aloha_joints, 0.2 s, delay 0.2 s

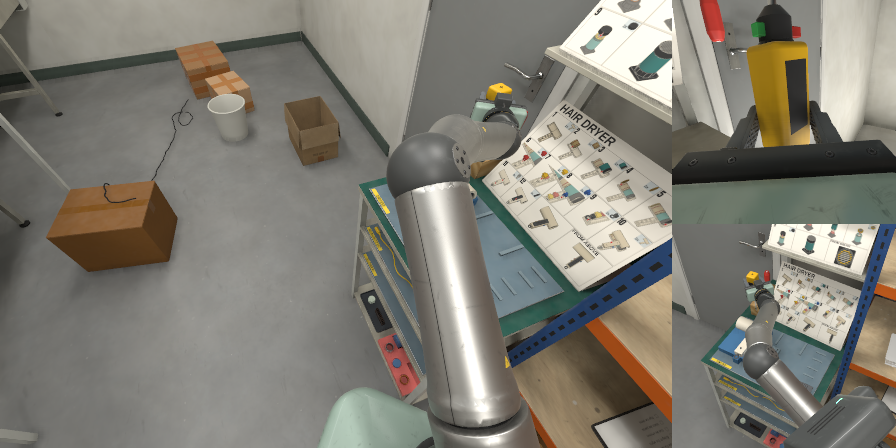R joints -39 57 -55 84 -12 -34 53, 853 85 1115, 99 8 -12, -8 100 -1, 55. Torso joints 541. Camera 3 179 1546, 58 24 -78, 38 -93 0
[-0.680, 1.001, -0.952, 1.474, -0.211, -0.590, 0.921, 0.50, 0.541]

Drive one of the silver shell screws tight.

[-0.913, 0.966, -1.035, 1.776, -0.048, -0.711, 0.823, 0.40, 0.541]
